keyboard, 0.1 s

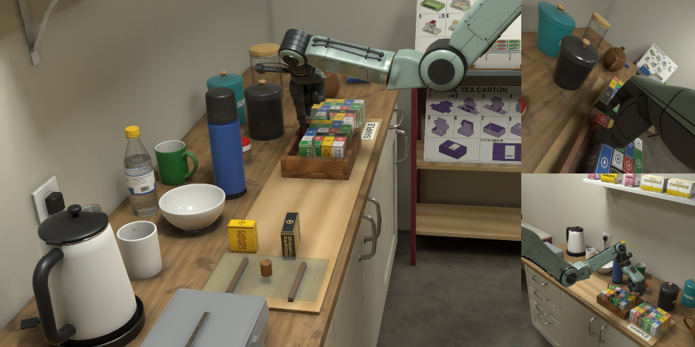R 62 665 1766, 1 100 5, 26 -6 96, 28, tips 19 24 148, 20 89 150, 8 52 88, -13 48 79. Camera 776, -4 42 91, 100 9 0

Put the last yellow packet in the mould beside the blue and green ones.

> a6 r4 s20 q4 z13 thumb 0 -2 0 index 0 2 -1
